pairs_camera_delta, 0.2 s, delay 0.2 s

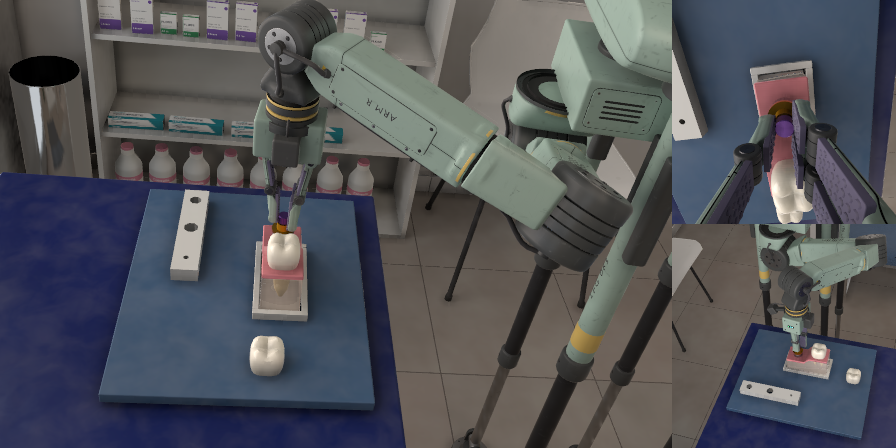R -68 -19 989, -10 78 62, 99 14 0, 13. Camera 725, 11 -78 -62

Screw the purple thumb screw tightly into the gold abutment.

rotation rx=-5.5 ry=+40.6 rz=+32.2 grip=-13
